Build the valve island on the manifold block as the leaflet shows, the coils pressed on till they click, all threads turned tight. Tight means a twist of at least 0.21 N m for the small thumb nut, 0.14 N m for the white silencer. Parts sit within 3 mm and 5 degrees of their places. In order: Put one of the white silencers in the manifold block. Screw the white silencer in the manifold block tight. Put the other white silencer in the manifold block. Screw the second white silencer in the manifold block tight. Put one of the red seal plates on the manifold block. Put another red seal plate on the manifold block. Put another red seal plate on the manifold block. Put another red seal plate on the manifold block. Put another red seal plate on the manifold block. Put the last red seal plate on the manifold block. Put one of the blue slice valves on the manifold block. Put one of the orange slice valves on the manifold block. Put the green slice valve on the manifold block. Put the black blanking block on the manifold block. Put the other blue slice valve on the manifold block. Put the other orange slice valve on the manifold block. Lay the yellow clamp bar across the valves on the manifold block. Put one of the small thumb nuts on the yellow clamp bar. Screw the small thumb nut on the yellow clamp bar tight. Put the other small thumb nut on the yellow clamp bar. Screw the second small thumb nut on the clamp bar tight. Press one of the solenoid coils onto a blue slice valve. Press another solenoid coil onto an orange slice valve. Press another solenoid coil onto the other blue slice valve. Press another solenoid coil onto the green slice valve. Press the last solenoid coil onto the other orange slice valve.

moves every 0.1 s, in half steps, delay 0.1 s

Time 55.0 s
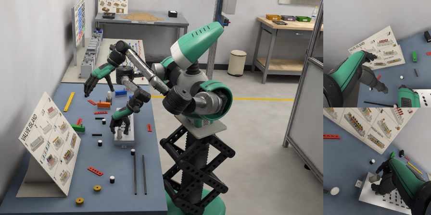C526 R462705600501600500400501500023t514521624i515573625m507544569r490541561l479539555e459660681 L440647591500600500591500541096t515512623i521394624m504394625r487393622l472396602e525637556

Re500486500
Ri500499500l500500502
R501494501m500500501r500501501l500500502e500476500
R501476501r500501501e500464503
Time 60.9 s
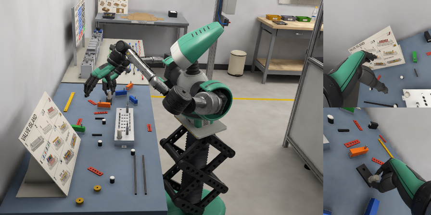C526 R432710727500600500413500450008t515529624i515560625m506544572r490540565l479539558e527666779 L440647591500600500591500541096t515512623i521394624m504394625r487393622l472396602e524637556

R500490500m500500497r500500497
R501480499m500500497l500500498
R501474499m500500497r500500497l500500498
R500472500
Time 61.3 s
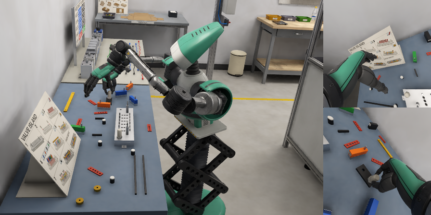C526 R432708727500600500413500450008t515530624i516561625m506544569r491540561l479539555e527666779 L440647591500600500591500541096t515512623i521394624m504394625r487393622l472396602e524637556

R500474500m500500497r500501497l500501498
R500480500e497506500
R500488500m500500497r499501498
hold
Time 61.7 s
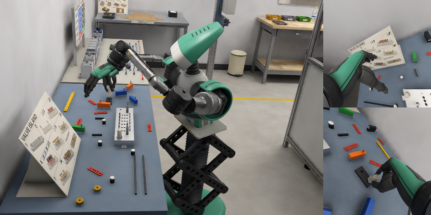C526 R432703727500600500413499450008t515530624i516561625m506544566r491541558l479540552e527666779 L440647591500600500591500541096t515512623i521394624m504394625r487393622l472396602e524637556

Rm500501498r499501499l500501499
hold
R503500497500498500500
R506498487500488500500r500502499
R514496472500476500500
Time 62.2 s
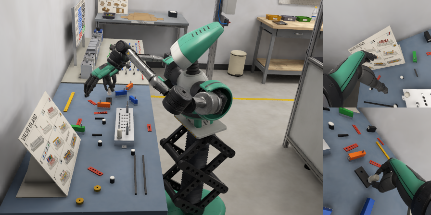C526 R432703727500600500414500450008t515530624i516561625m506545563r490542557l478541551e526666779 L440647591500600500591500541096t515512623i521394624m504394625r487393622l472396602e525637556

R522492455500460500500
R528492439500448500500
R532490429500440500500
R535490426500436500500e453498495
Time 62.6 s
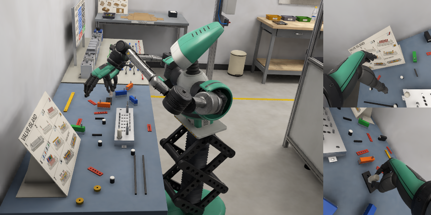C526 R436702718500600500430500429008t515530624i516561625m506545563r490543556l478541551e523666779 L440647591500600500591500541096t515512623i521394624m504394625r487393622l472396602e525637556

R535490426500436500500e447498493
R535490426500436500500e441494487
R536490425500434500500
R535488426499434499500
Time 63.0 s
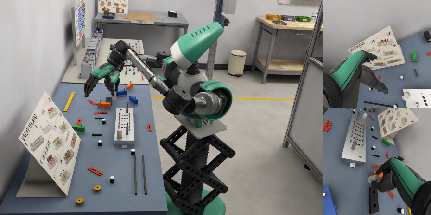C526 R443700702500600501469501405008t515530624i516561625m506545563r490543556l478541551e512665778 L440647591500600500591500541096t515512623i521394624m504394625r487393622l472396602e524637556

R535490426499436499500
R533492428500438500500
R531496436500444500500
R526498448499454499500
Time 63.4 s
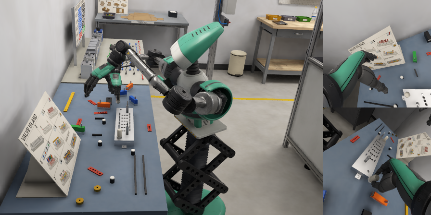C526 R450698687500600501517501401008t515530624i516561625m506545563r490543556l478541551e497660773 L440647591500600500591500541096t515512623i521394624m504394625r487393622l472396602e525637556

R518508465499468499500
R512516478500480500500
R504514490
hold
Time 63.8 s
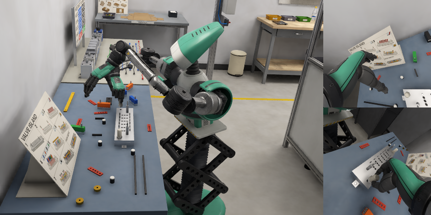C526 R454700678500600500542500409008t515530624i516561625m506545563r490543556l478541551e488658767 L440647591500600500591500541096t515512623i521394624m504394625r487393622l472396602e525637556

R500500500
hold
hold
R500502503500498500500
R500504506
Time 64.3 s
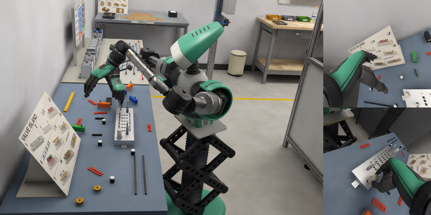C526 R454701678500600500542500409008t515530624i516561625m506545563r490543556l478541551e487658767 L440647591500600500591500541096t515512623i521394624m504394625r487393622l472396602e525637556

R500506508497498500500
R500506506
R500508503
R500508500
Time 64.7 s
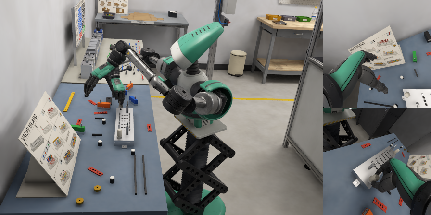C526 R454702679500600499544499410008t515530624i516561625m506545563r490543556l478541551e488658768 L440647591500600500591500541096t515512623i521394624m504394625r487393622l472396602e525637556

R500508500
R500508500
R500508500
R500506500
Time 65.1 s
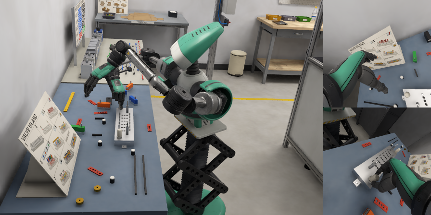C526 R454704679500600499543499410008t515530624i516561626m506545563r490543556l478541551e488658768 L440647591500600500591500541096t515512623i521394624m504394625r487393622l472396602e525637556

R500500500
hold
hold
hold
hold
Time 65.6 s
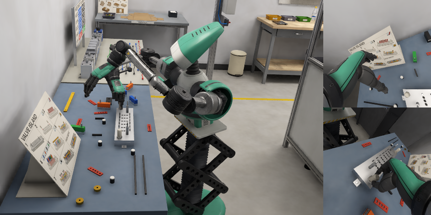C526 R454704679500600499543499410008t515530624i516561626m506545563r490543556l478541551e488658768 L440647591500600500591500541096t515512623i521394624m504394625r487393622l472396602e525637556

hold
Rt502519494i503482494
Rt501506498i501494498m500500501r500500501l500500501
Rt500495500i500505500m500500502r500499502l500499502
Rt498495500i502504500m500500503r500499502
Rt493498500i507502500m500500503r500499502l501499502
Rt488503500i511497500r500500502l501500502
R501498501t487506500i512494500m500500502
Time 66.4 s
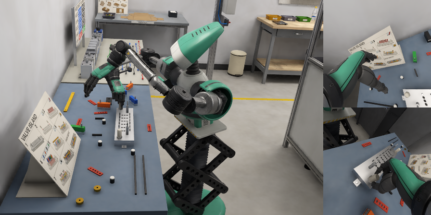C526 R454704679500600499543499410014t513526624i519565626m506545566r490542558l478540553e488658768 L440647591500600500591500541096t515512623i521394624m504394625r487393622l472396602e525637556

Rt493508500i507493500r500500501
Rt502511499i499490498r500500501l500500501
Rt510515498i492485495m500500501
Rt513515497i491483493r500500501
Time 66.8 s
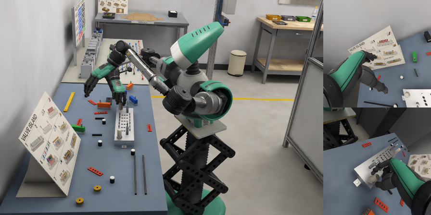C526 R454704679500600499543499410001t502535624i530557626m506545568r490542560l479540555e489658768 L440647591500600500591500541096t515512623i521394624m504394625r487393622l472396602e525637556

Rt514509499i493486495m500500501
Rt514510498i494487495l501500501
R497500500t514511497i494486494
Rt513513495
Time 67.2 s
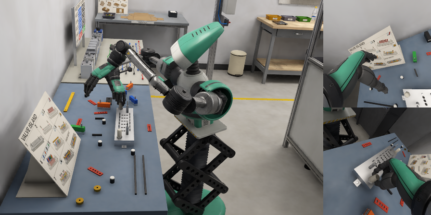C526 R454704679500600499543499410002t506535625i526558626m506545569r490542561l478540555e489658768 L440647591500600500591500541096t515512623i521394624m504394625r487393622l472396602e525637556

Rt512515494m500500501
Rt512516494i496482493
Rt511517493i496481492r500500501
hold
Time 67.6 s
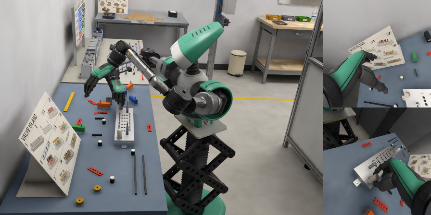C526 R454704679500600499544499410006t511532624i522561627m506545570r490542561l479540556e488658768 L440647591500600500591500541096t515512623i521394624m504394625r487393622l472396602e525637556

Rt508519493
Rt501498500i498501500
Rt500495500i499504500
Rt499495500
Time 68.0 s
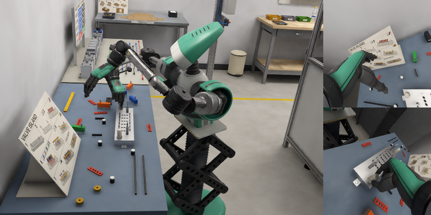C526 R454704679500600499543499410008t517531624i516562626m506545570r490542562l479540556e488658768 L440647591500600500591500541096t515512623i521394624m504394625r487393622l472396602e525637556

Rt495497500i505502499
Rt489501500i510499500
Rt486505500i513495500
Rt489508500i510493500
